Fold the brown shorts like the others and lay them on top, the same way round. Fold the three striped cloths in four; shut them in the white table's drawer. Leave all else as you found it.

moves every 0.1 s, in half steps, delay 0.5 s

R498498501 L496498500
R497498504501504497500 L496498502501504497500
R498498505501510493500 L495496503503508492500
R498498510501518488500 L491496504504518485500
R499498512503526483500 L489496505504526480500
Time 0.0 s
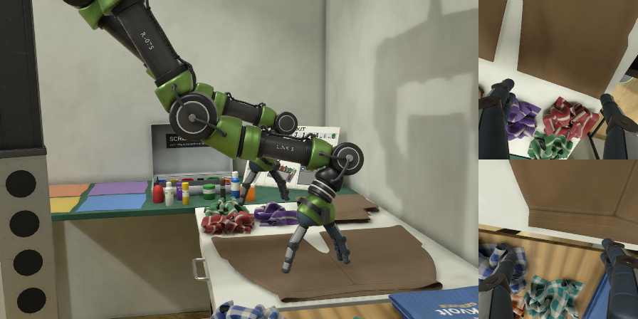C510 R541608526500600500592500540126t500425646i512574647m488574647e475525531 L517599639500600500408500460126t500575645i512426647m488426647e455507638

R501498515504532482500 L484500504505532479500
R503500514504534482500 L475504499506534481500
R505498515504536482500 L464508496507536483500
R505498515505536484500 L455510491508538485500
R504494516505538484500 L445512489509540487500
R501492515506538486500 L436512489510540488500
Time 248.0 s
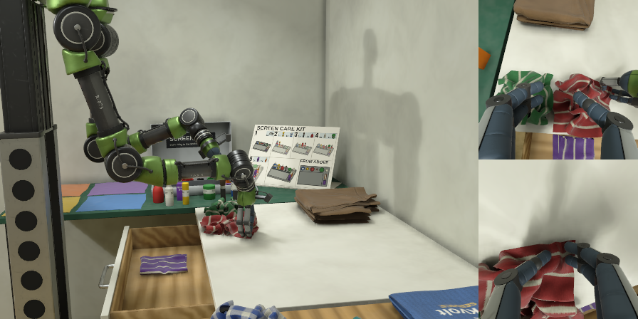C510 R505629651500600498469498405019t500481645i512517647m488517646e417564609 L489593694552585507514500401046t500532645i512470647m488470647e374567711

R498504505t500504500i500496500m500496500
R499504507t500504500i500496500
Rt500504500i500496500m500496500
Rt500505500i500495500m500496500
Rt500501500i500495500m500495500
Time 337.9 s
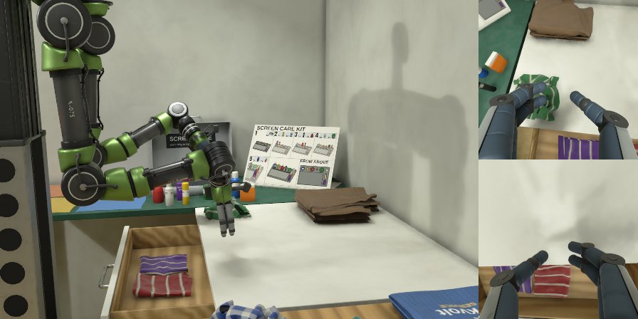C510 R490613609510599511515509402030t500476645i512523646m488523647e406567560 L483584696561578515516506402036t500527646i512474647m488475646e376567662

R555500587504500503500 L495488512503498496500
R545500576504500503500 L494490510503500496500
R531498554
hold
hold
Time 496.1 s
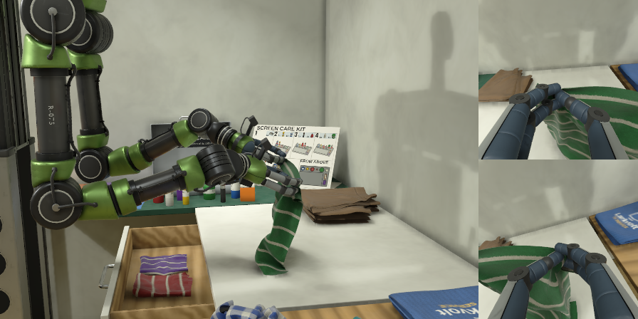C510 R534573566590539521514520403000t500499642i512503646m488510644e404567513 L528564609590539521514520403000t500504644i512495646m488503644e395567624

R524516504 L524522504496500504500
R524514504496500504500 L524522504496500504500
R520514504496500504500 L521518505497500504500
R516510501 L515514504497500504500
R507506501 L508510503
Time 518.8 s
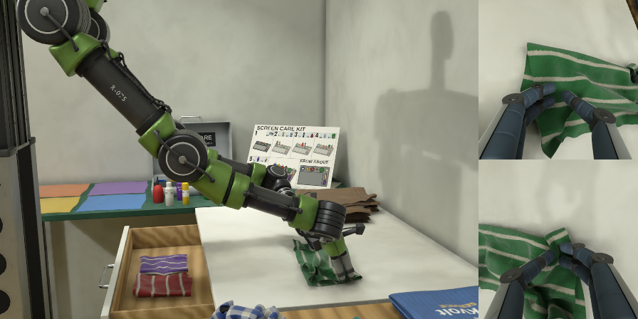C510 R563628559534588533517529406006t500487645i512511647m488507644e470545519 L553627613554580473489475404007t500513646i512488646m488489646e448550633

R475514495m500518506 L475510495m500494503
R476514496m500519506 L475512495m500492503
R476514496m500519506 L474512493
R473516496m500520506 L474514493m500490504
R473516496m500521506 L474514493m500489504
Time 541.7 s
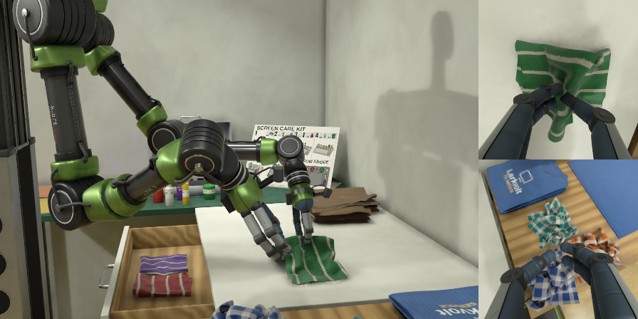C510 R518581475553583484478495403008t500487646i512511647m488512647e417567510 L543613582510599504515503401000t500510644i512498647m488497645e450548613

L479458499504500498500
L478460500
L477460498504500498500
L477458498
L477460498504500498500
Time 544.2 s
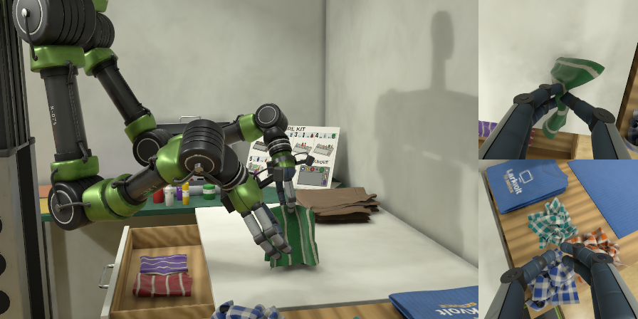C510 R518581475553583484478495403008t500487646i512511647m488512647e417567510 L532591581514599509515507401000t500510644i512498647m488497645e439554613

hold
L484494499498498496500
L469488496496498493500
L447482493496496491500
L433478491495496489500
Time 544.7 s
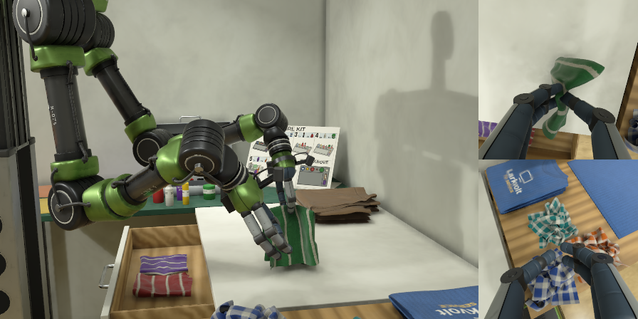C510 R518581475553583484478495403008t500487646i512511647m488512647e417567510 L532591581514599509515507401000t500510644i512498647m488497645e439554613

L423478489494496487500
L420478488495496485500
L419482489493494486500
L420488488494494487500
L419494489494494492500
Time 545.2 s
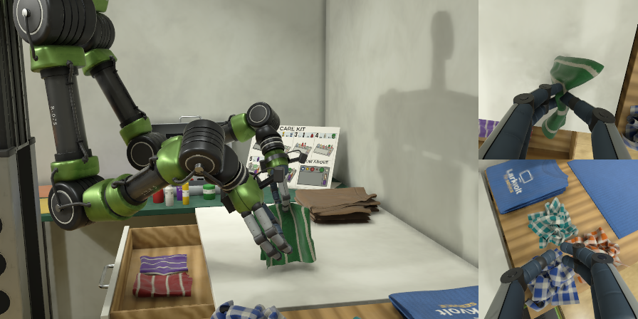C510 R518581475553583484478495403008t500487646i512511647m488512647e417567510 L527589580517598508517505402000t500510644i512498647m488497645e435557613

L420496488496496496500
L418498487496496500500
L419500487494496501500
L419500487
L420500488495496503500
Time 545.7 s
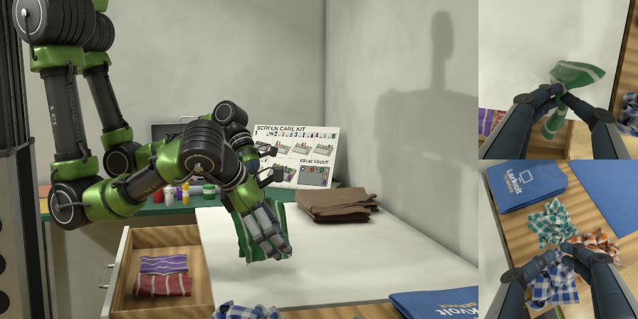C510 R518581475553583484478495403008t500487646i512511647m488512647e417567510 L511586577527596504520499402000t500510644i512498647m488497645e418564616

L419500489495498503500
L419500489495496503500
L419500487495496503500
L419500487495496503500
L419502487496496504500
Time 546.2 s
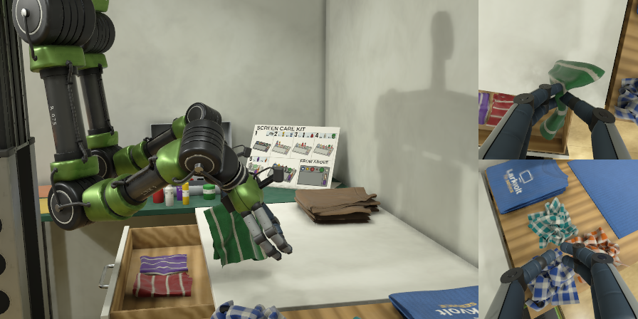C510 R518581475553583484478495403008t500487646i512511647m488512647e417567510 L496586574527596502523495403000t500510644i512498647m488497645e403567620

L419504487495496507500
L421510486493496508500
L423516485494494510500
L424524487494494510500
L428530487492494511500
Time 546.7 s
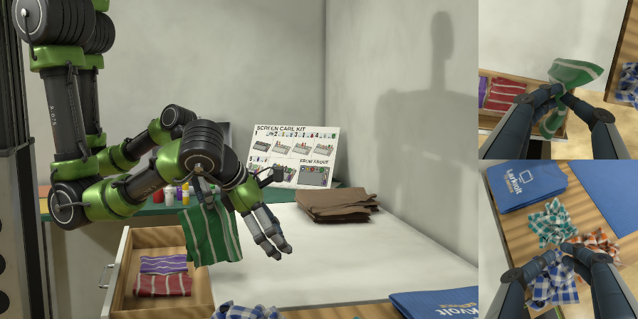C510 R518581475553583484478495403008t500487646i512511647m488512647e417567510 L479586571526597499526492404000t500510644i512498647m488497645e390567626

L436540487493494513500
L443550488491496513500
L453560490492498515500
L463566489492500515500
L475572490493500513500
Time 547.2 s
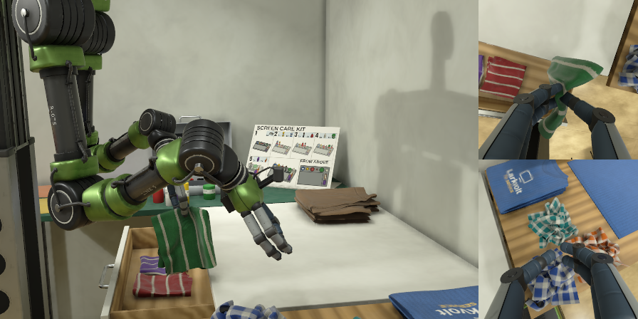C510 R518581475553583484478495403008t500487646i512511647m488512647e417567510 L462589567520598496530490405000t500510644i512498647m488497645e380566633

L485574487493500513500
L492572479492500511500
L499566467491500509500
L504554462492500506500m500522487
L504538464
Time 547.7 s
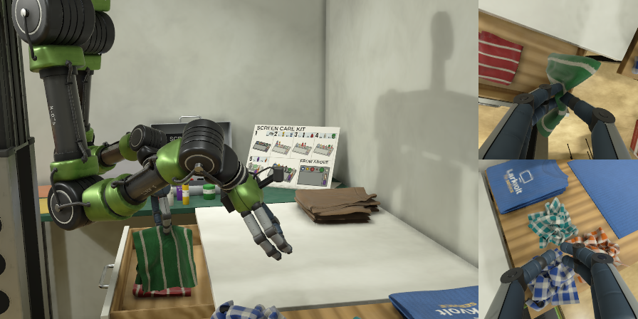C510 R518581475553583484478495403008t500487646i512511647m488512647e417567510 L451601565510599491533488406000t500510644i512498647m488497645e374564640

L502522477496500502500
hold
hold
hold
hold
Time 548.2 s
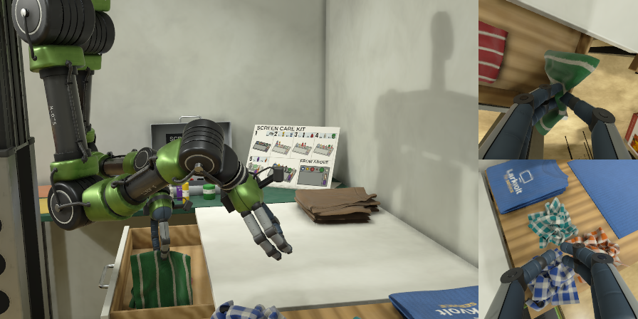C510 R518581475553583484478495403008t500487646i512511647m488512647e417567510 L451615559503599486534485407000t500510644i512498647m488497645e376564639

hold
hold
hold
hold
hold
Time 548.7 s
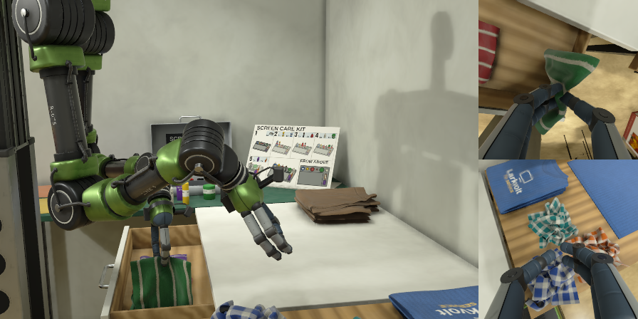C510 R518581475553583484478495403008t500487646i512511647m488512647e417567510 L451617557503599485534485407000t500510644i512498647m488497645e378565638

hold
hold
hold
hold
L498500501
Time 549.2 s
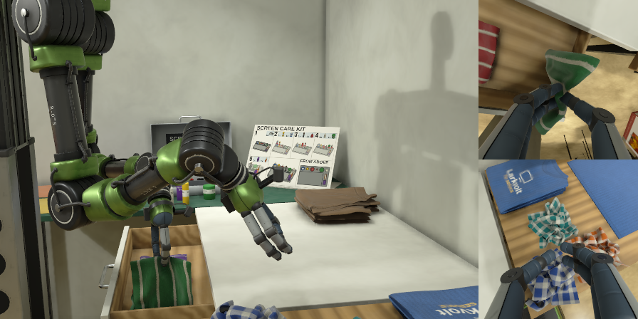C510 R518581475553583484478495403008t500487646i512511647m488512647e417567510 L451617557503599485534485407000t500510644i512498647m488497645e378565638

L497506504497500499500
L496512506495500498500
L495520512490500498500
L495526516487500497500
L494528523484500499500
L494526528481500498500
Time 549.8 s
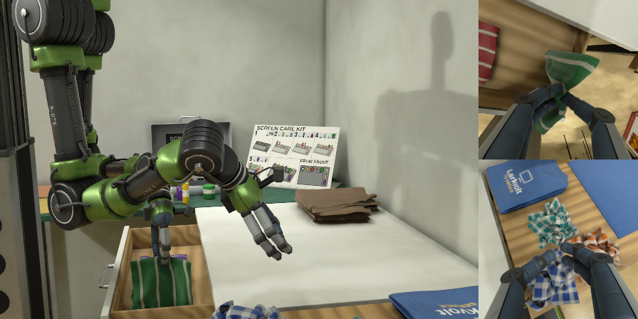C510 R518581475553583484478495403008t500487646i512511647m488512647e417567510 L451617557503599485534485407000t500510644i512498647m488497645e378565638

L494524532480500496500
L494522532480500496500
L495520534483500497500
L495520534486500498500
L493518535487500497500
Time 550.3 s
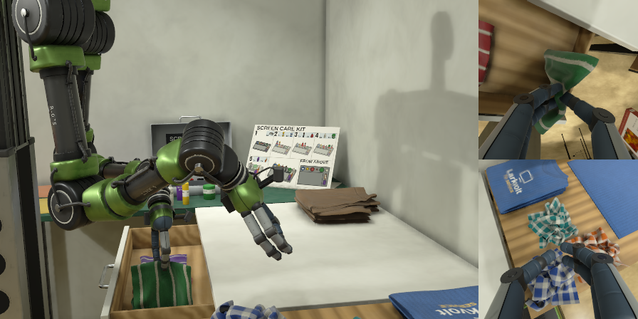C510 R518581475553583484478495403008t500487646i512511647m488512647e417567510 L450621559504597478534478408000t500510644i512498647m488497645e374564639

L493518535487500497500
L493518535487500497500
L495520534488500499500
L494520532490500498500
L494520532493500499500
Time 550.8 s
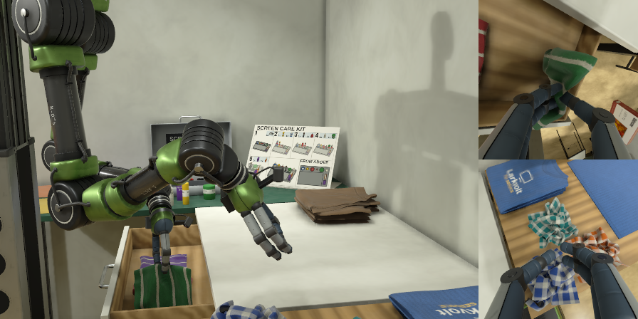C510 R518581475553583484478495403008t500487646i512511647m488512647e417567510 L450625565505594465533466412000t500510644i512498647m488497645e366562638

L494520532493500499500
L494522532493500499500
L494522532493500499500
L494522532493500499500
L496522531493500499500
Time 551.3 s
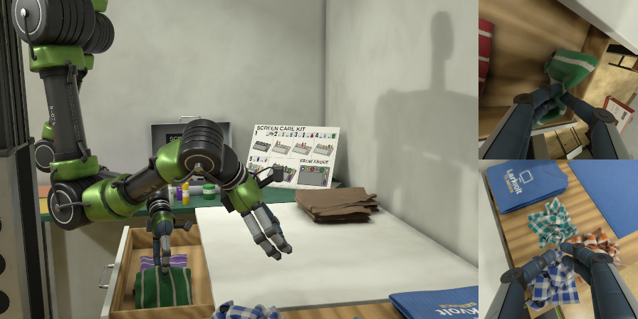C510 R518581475553583484478495403008t500487646i512511647m488512647e417567510 L449630572506590457533458415000t500510644i512498647m488497645e360561634

L495524530493500499500
L496526529493500499500
L495526530493500499500
L495526530
L494526528495500498500
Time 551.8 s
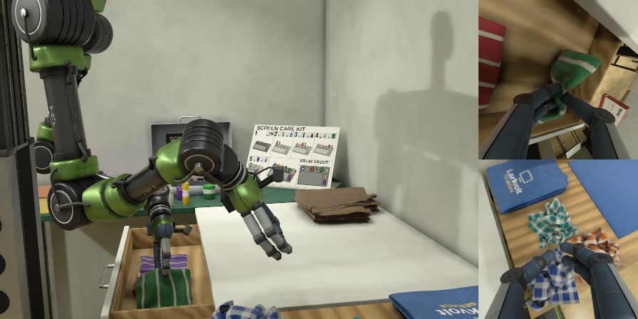C510 R518581475553583484478495403008t500487646i512511647m488512647e417567510 L447634579507588453532453418000t500510644i512498647m488497645e359560628

L496526527495500498500
L496526527493500499500
L496528527
L496528527496500500500
L496528527496500500500
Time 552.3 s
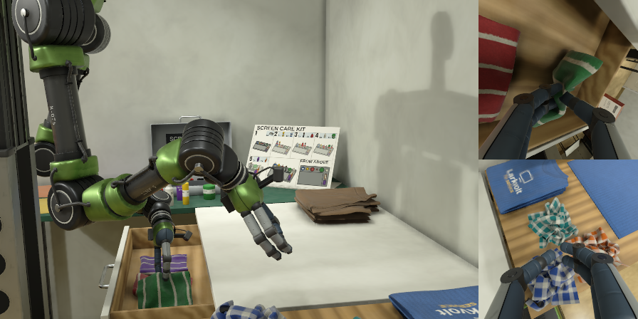C510 R518581475553583484478495403008t500487646i512511647m488512647e417567510 L447639585508585448532449421000t500510644i512498647m488497645e361561621

L496528524496500500500
L495524521496500500500
L496520515
L498512510497500499500
hold
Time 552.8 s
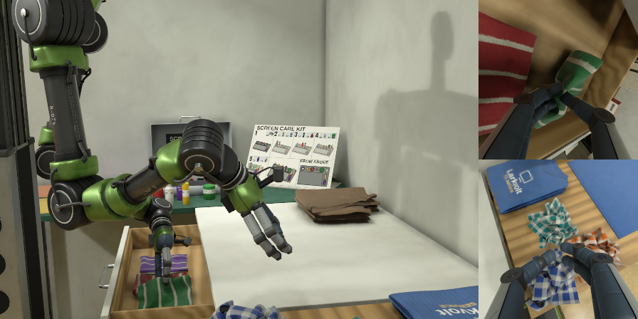C510 R518581475553583484478495403008t500487646i512511647m488512647e417567510 L446645590508583444532445423000t500509644i512498647m488497645e365562617

hold
L498500501
hold
hold
hold
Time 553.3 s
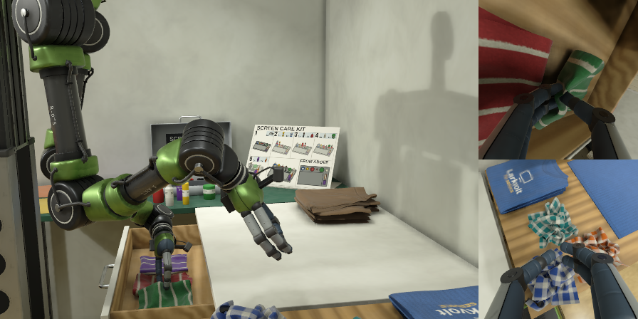C510 R518581475553583484478495403008t500487646i512511647m488512647e417567510 L446650594508581442532443425000t500509644i512498647m488497645e370564615

L497500504
L497502504497500499500
L496504506
L496504506496500500500
L497504508496500500500
L498504510493500499500
L497504508
L496504506
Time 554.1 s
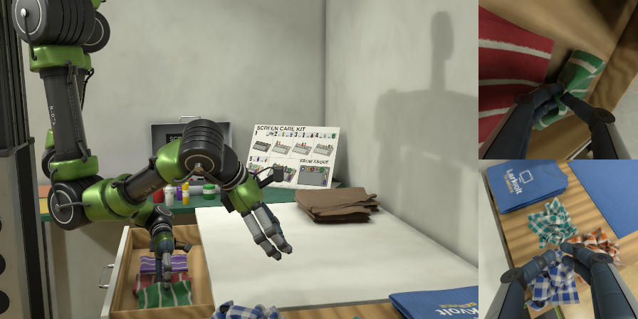C510 R518581475553583484478495403008t500487646i512511647m488512647e417567510 L445650594509580441532442425000t500509644i512498647m488497645e371564615

L497502504
hold
hold
hold
L497496504t500474485i500523486m500518489
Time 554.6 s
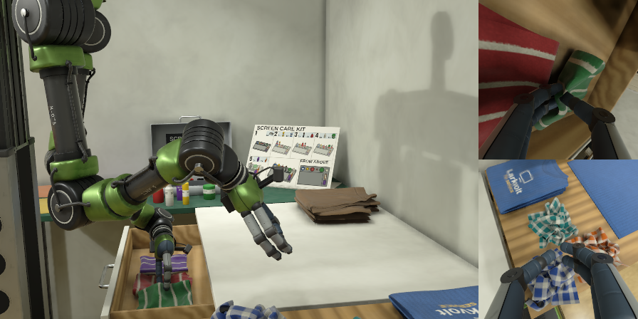C510 R518581475553583484478495403008t500487646i512511647m488512647e417567510 L445651596509578438531439427000t500509644i512498647m488497645e374565615

L496494506t500489494i500506494m500504496
L497494508t500508500i500486499m500486500
L497494508t500515502i500480500m500480502
L497492508t500518503i500479500m500479502
L498492510498502501500t500511502i500487500m500488501
L498492510t500503500i500495500m500496500
L498492510
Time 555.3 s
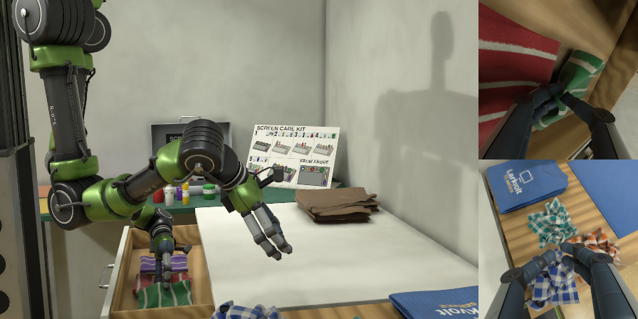C510 R518581475553583484478495403008t500487646i512511647m488512647e417567510 L445651596509578438531439427000t500509644i512497647m488497645e374565615

L497492508t500499500i500501500m500501500
L497492508i500501500
L497492508
L496492509
hold
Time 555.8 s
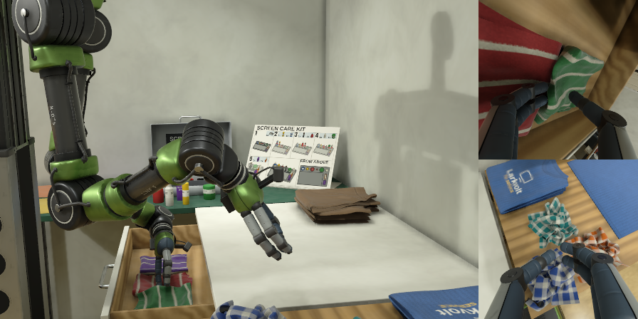C510 R518581475553583484478495403008t500487646i512511647m488512647e417567510 L445650598508578438531438428032t500525645i512476646m488476647e374565614

L497498504
hold
hold
hold
L497492508501500497500
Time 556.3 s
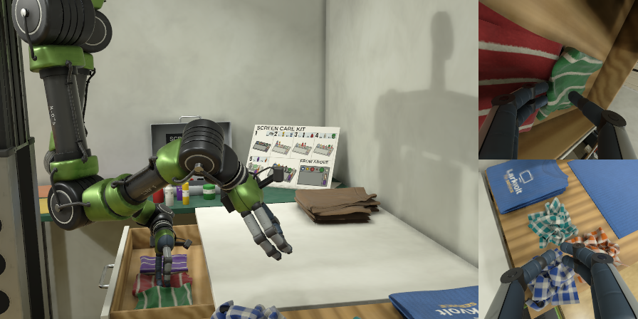C510 R518581475553583484478495403008t500487646i512511647m488512647e417567510 L445648600508578438531438428030t500524645i512477646m488477646e375565613

L496482515504502496500
L496470522510504493500
L493462526513506491500
L494456523517506489500
L496464515513506491500
L498478505509504496500
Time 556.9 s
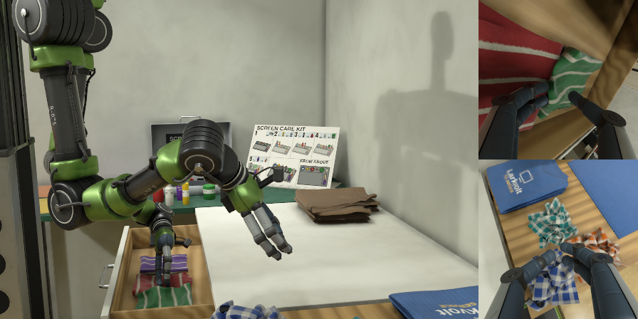C510 R518581475553583484478495403008t500487646i512511647m488512647e417567510 L444648601508578438531438427030t500524645i512477646m488477646e375565613

hold
L498498501
hold
hold
L506500495502500504500
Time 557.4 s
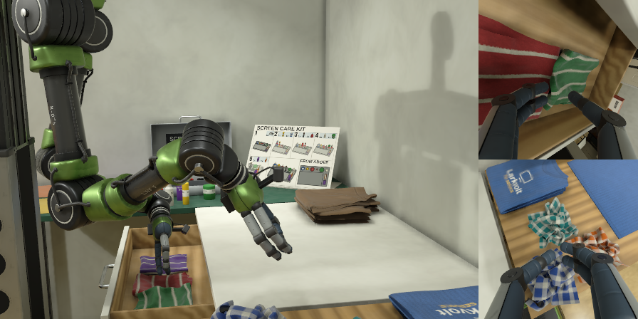C510 R518581475553583484478495403008t500487646i512511647m488512647e417567510 L444641605511582444525444421030t500524645i512477646m488477646e370563609

L515498486504500509500
L525498474507502514500
L530494465511502517500
L530488456515502513500
L526482453519504506500
L521476452521504503500
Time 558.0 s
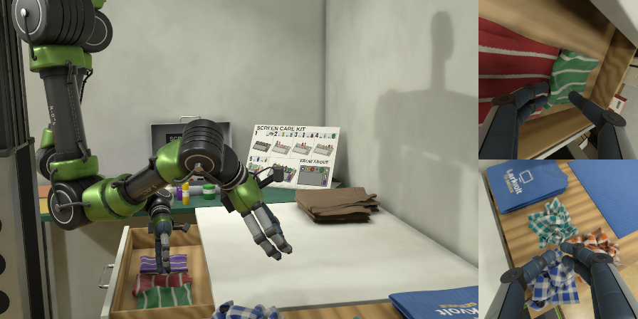C510 R518581475553583484478495403008t500487646i512511647m488512647e417567510 L444640605510584446524445420030t500524645i512477646m488477646e369563609

L517470453522504500500
L515466454524506499500
L514464457525508496500
L513462458525510496500
L513458460527510496500
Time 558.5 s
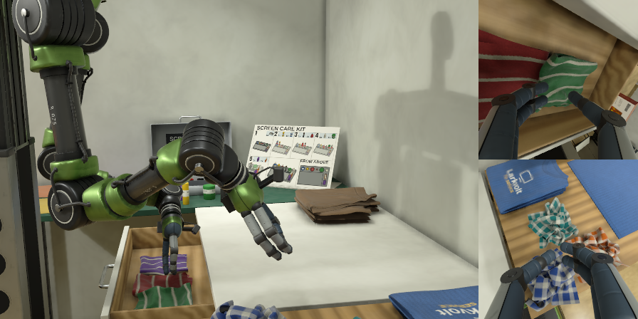C510 R518581475553583484478495403008t500487646i512511647m488512647e417567510 L450638597501589455527457414030t500524645i512477646m488477646e368563616

L512454461526510494500
L509454464526510494500
L505458470520510495500
L504466478516508496500
L503478487
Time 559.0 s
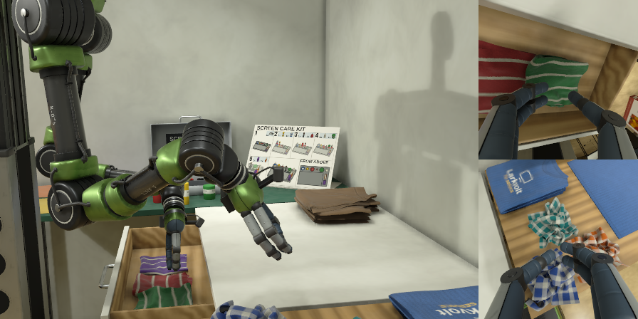C510 R518581475553583484478495403008t500487646i512511647m488512647e417567510 L453632589500596471523471407030t500524645i512477646m488477646e366563625

L499490494506502499500
hold
hold
hold
hold
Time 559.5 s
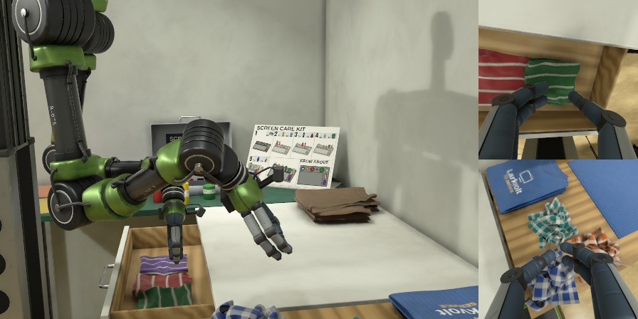C510 R518581475553583484478495403008t500487646i512511647m488512647e417567510 L456623582502599488515488402030t500524645i512477646m488477646e369564631

B494502500
B483506500
B471511499
B460516499
B451519499
B444522499
